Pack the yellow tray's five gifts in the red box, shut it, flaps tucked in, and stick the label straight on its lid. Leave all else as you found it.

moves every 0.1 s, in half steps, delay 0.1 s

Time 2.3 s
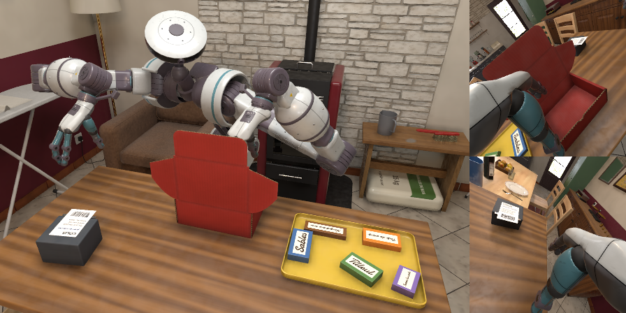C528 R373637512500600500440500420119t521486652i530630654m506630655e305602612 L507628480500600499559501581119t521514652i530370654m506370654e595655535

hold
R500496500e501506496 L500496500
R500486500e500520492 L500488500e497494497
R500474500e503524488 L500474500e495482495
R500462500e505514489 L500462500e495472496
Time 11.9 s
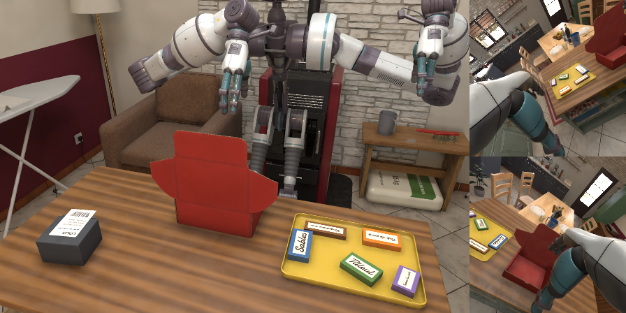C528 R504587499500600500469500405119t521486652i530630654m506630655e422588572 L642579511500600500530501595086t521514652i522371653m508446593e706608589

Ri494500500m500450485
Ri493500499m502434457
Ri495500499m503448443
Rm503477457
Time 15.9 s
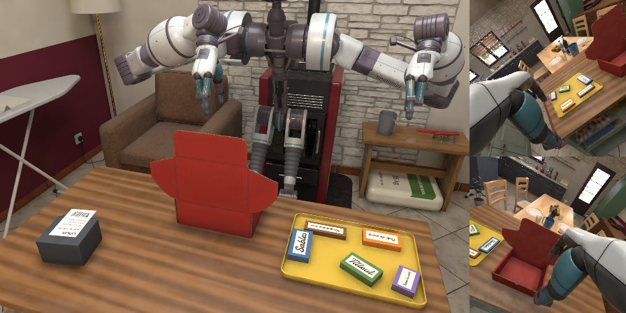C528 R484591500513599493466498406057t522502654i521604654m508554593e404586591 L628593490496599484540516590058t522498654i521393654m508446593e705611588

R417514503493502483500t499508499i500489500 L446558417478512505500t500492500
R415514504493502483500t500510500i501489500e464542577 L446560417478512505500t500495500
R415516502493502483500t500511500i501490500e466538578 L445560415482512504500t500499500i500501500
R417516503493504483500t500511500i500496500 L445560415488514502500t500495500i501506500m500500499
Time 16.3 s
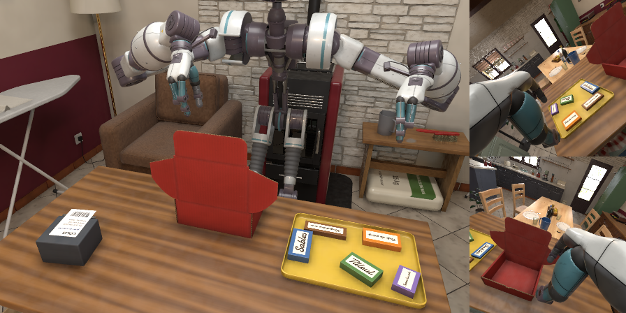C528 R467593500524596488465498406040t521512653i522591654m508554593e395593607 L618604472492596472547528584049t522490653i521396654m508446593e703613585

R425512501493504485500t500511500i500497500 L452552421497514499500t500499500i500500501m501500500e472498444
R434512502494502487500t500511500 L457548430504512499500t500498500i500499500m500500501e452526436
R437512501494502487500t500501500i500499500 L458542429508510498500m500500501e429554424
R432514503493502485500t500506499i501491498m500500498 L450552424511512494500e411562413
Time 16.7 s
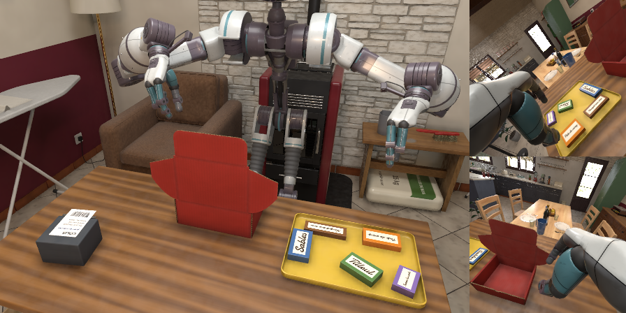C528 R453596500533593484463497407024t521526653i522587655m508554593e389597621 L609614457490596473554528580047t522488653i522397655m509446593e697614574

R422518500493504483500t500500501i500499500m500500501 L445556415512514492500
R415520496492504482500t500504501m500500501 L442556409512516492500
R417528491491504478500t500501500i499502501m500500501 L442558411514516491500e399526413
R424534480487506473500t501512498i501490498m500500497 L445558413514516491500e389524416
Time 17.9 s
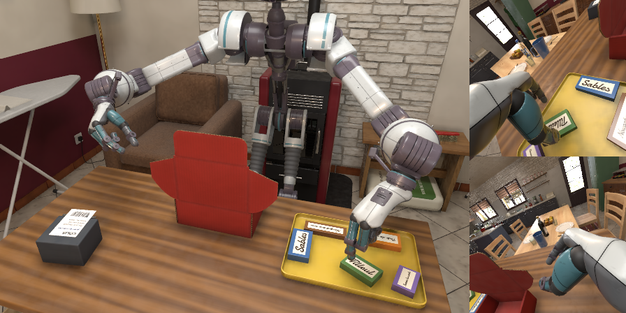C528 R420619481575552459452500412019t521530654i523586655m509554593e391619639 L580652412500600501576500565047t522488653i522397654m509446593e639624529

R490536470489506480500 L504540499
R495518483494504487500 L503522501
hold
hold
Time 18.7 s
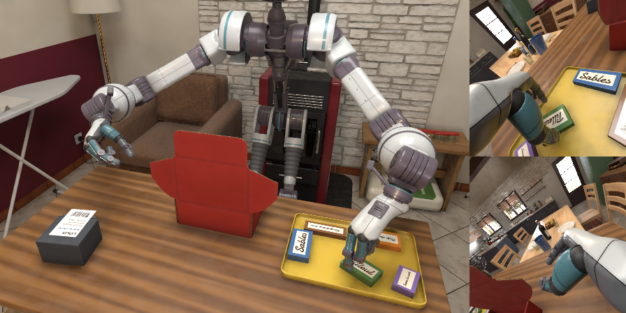C528 R419623476579542455450500413019t521530654i523586655m509554593e394625637 L581658412500600500576500565047t522488653i522397654m509446593e638626531

R502500499
R502500499
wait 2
L502502499
L504504499500498500500
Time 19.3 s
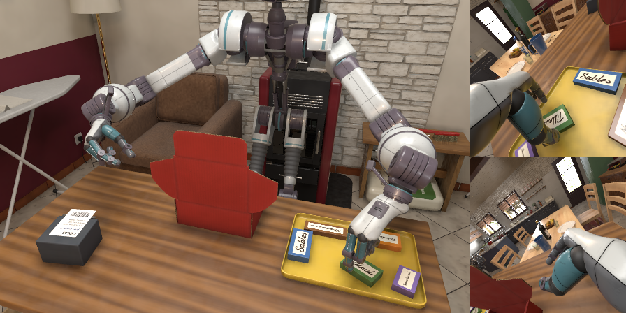C528 R419623476579542455450500413019t521530654i523586655m509554593e394625637 L581658412500600500576500565047t522488653i522397654m509446593e638626531

L506508500
L506510500500498500500
L506512500
L506512500500498500500
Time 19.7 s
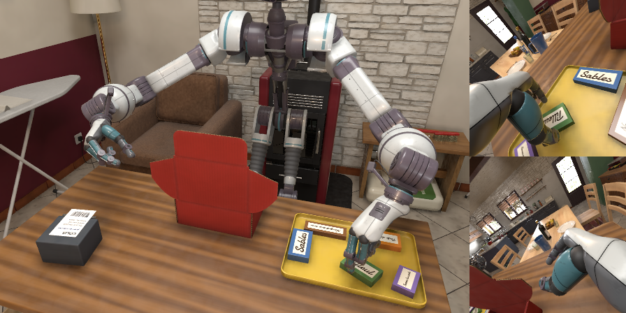C528 R419623476579542455450500413019t521530654i523586655m509554593e394625637 L582659412500600500575500566047t522488653i522397654m509446593e639627531

L506512500
L504512501
L504512499
L502512499
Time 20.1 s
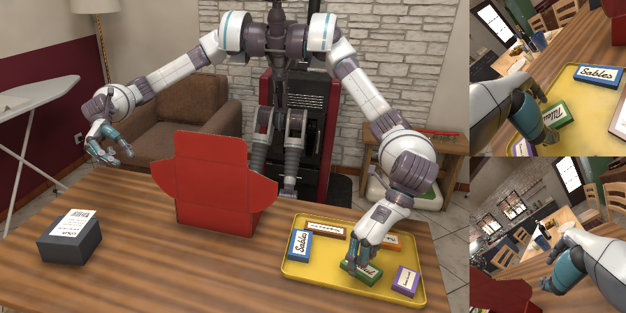C528 R419623476579542455450500413019t521530654i523586655m509554593e394625637 L583662412500600500575500566047t522488653i522397654m509446593e639628532

L500512500
L500512500
L500512500
L500512500
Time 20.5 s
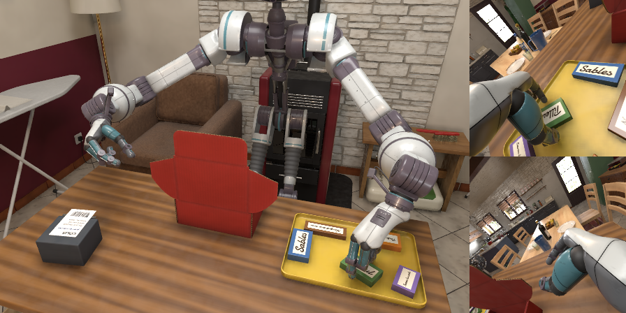C528 R419623476579542455450500413019t521530654i523586655m509554593e394625637 L583664412500600500575500567047t522488653i522397654m509446593e639628532

L498512501
L500512500
L500512500
L500514500
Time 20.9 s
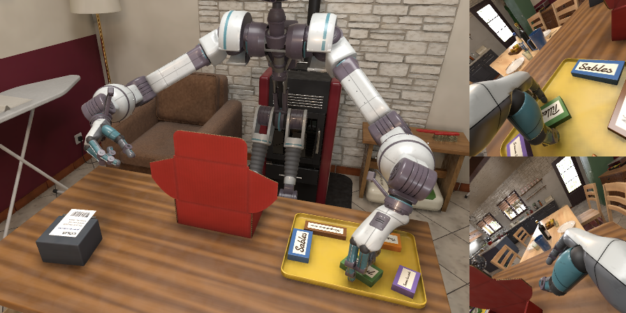C528 R419623476579542455450500413019t521530654i523586655m509554593e394625637 L583666412500600500575500566047t522488653i522397654m509446593e639629532

L500500500
Li500499500
hold
hold
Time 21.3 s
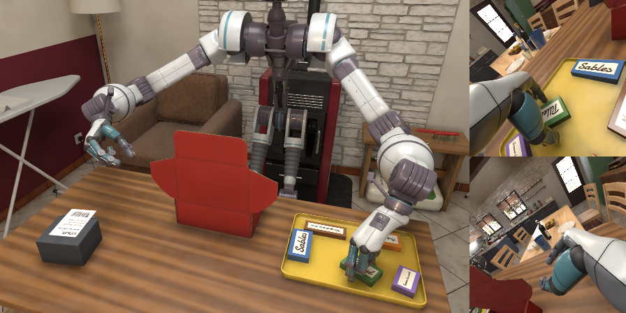C528 R419623476579542455450500413019t521530654i523586655m509554593e394625637 L583667412500600500575500566047t522488653i522397654m509446593e639629532

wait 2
Lt500498500i500502500
L500500500t500495500i500506500
Lt500495500
Lt500495500i500505500
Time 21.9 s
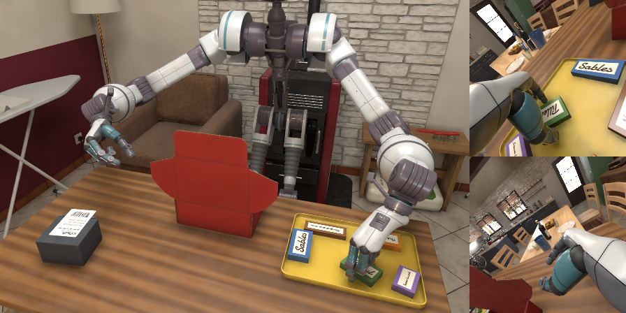C528 R419623476579542455450500413019t521530654i523586655m509554593e394625637 L583667412500600500575500566041t522484653i522401654m509446593e639629532

Lt500496500i500505500
Lt500496500i500505500
Lt500496500i500504500
Lt499496500i500504500
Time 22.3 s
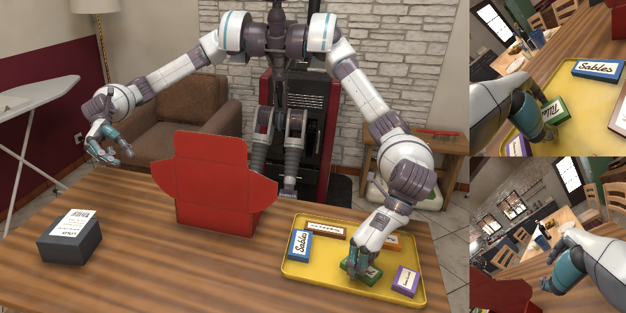C528 R419623476579542455450500413019t521530654i523586655m509554593e394625637 L583667412500600500575500566034t522480653i522406654m509446593e639629532

Lt500501500i500500501
Lt500497500i500504500m500500499
Lt501491499i501509499m500501496
Lt501486498i502514498
L500500500m500500496
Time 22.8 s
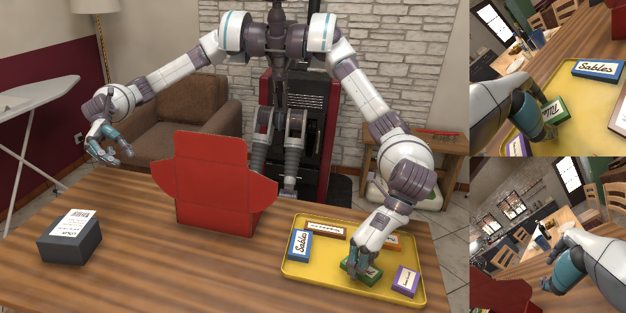C528 R419623476579542455450500413019t521530654i523586655m509554593e394625637 L583666412500600500575500566032t521479653i522407655m509446592e639629532

L500486500t501485498i502515498m500500496
L500466500m500500496
L497442503m500500496
L489428512500498500500m500500496
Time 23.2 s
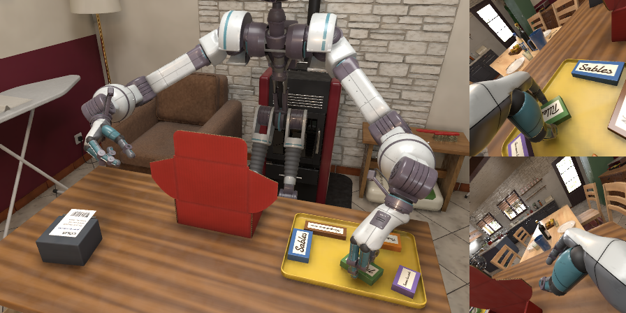C528 R419623476579542455450500413019t521530654i523586655m509554593e394625637 L583662412500600500575500566030t522477653i522408655m509446586e639627532

L474436536502490499500
L454452561502482499500i502515497m500500496
L442470580502480499500
L435474584500478500500
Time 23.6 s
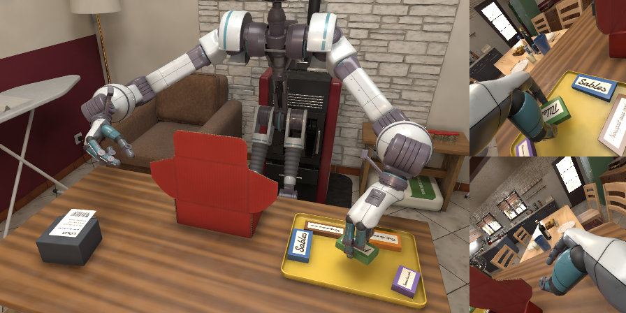C528 R419623476579542455450500413019t521530654i523586655m509554593e394625637 L578652418500600500570500571030t522477653i522408655m509446582e643628533

L435478586500478500500m500498498
L433480587502478499500
L433478587502480499500
L433478585503480501500
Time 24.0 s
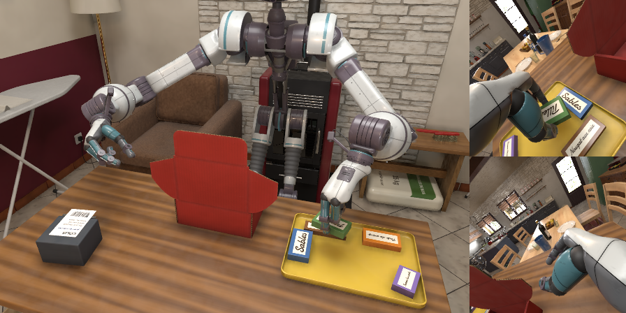C528 R419623476579542455450500413019t521530654i523586655m509554593e394625637 L564646438500600500557500582031t522478653i522409655m509444579e646635540

L429480581502478499500
L424482577502478499500
L412486566502482499500
L404492554502488499500
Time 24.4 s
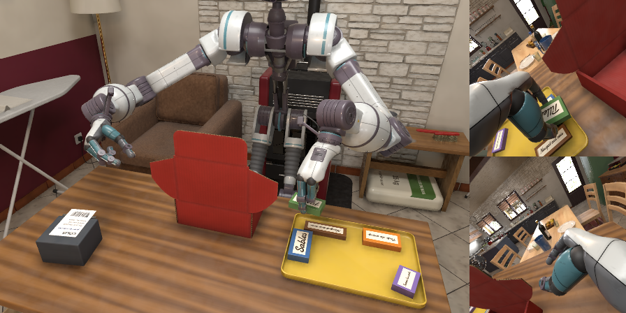C528 R419623476579542455450500413019t521530654i523586655m509554593e394625637 L551643452500600500546500589031t522478653i522409655m509444578e643639541

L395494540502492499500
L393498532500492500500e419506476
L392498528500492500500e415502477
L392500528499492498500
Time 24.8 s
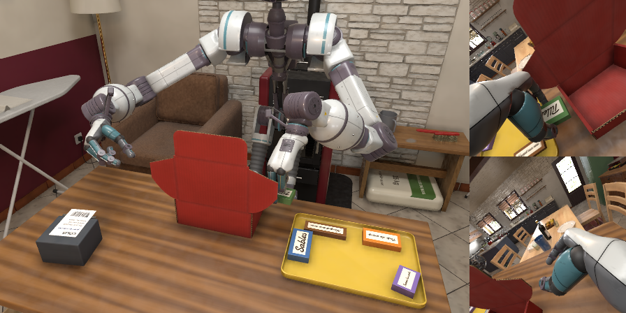C528 R419623476579542455450500413019t521530654i523586655m509554593e394625637 L531642461500600501538500592031t522478653i522409655m509444578e628642537

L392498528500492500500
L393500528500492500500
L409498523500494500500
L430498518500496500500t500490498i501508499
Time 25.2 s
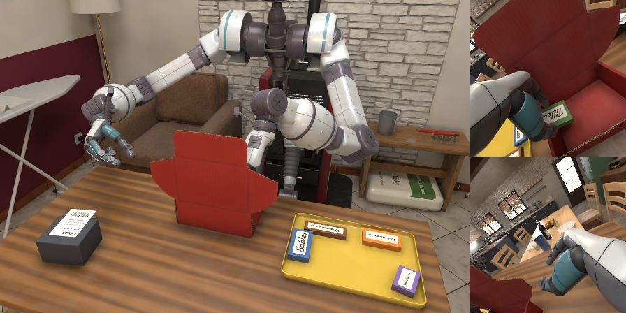C528 R419623476579542455450500413019t521530654i523586655m509554593e394625637 L510642466500600501533499594018t522469652i523418653m509444578e610642534

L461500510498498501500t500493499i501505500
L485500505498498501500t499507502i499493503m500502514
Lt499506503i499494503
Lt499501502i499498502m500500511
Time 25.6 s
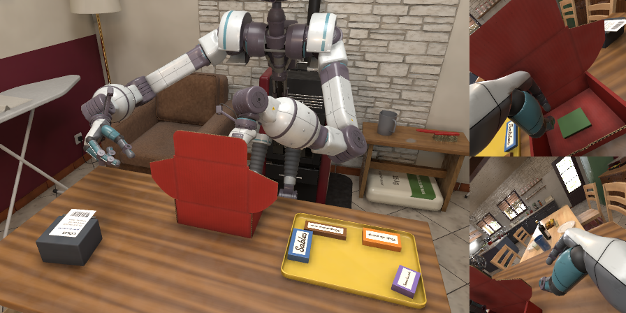C528 R419623476579542455450500413019t521530654i523586655m509554593e394625637 L500641469500600500531500595006t522461651i524424653m509445582e601642533

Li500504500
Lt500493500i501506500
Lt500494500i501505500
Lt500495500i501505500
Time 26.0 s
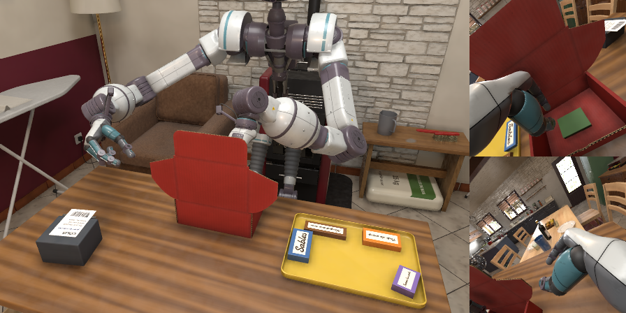C528 R419623476579542455450500413019t521530654i523586655m509554593e394625637 L500641469500600500531500595006t521461653i524424655m509445593e601642533

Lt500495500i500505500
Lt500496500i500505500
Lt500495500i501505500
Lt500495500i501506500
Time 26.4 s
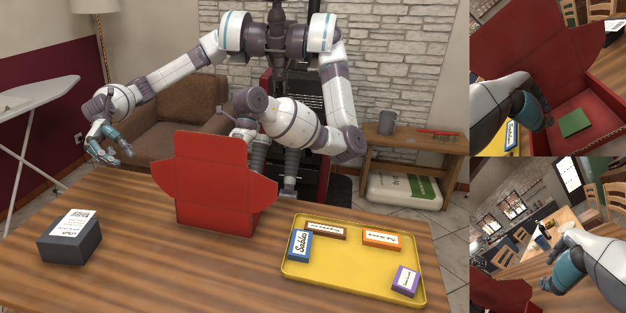C528 R419623476579542455450500413019t521530654i523586655m509554593e394625637 L500641469500600500531500595000t522455653i524430655m509445593e601642533

L498502501t500503500i500496500
L495504504t500508500i499491500
L490510507t500512500i498485500
L484514509500502500500t500512500i498488500
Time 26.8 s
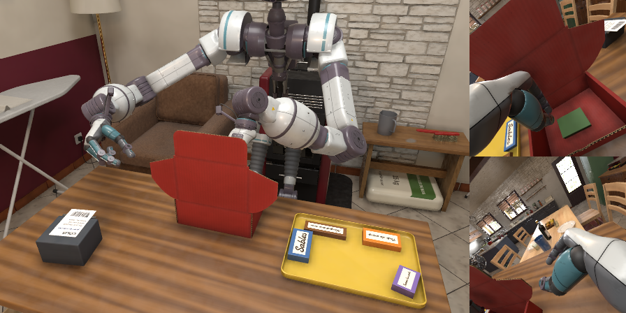C528 R419623476579542455450500413019t521530654i523586655m509554593e394625637 L500642469500600500531500595000t522456653i525429655m509445593e601642533

L481518512t500512500i499489499
L481520512500502500500t500511500i499490499
L483522512500502500500t500511500i499489500
L486524509t500511500i499489500
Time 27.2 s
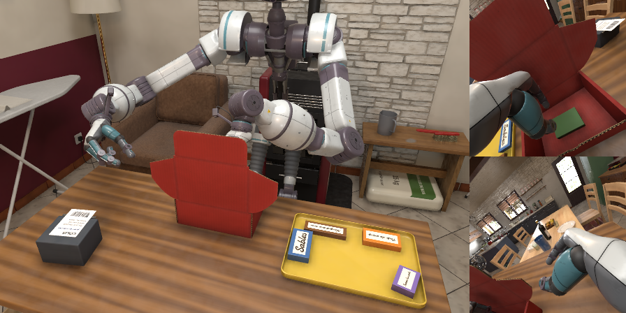C528 R419623476579542455450500413019t521530654i523586655m509554593e394625637 L496645471500600500532500595021t522470653i523413655m509445593e599644535

L488526508500502500500t500512500i499489500
L492528507t500510500i499491500
L493528504t500506500
L497528503
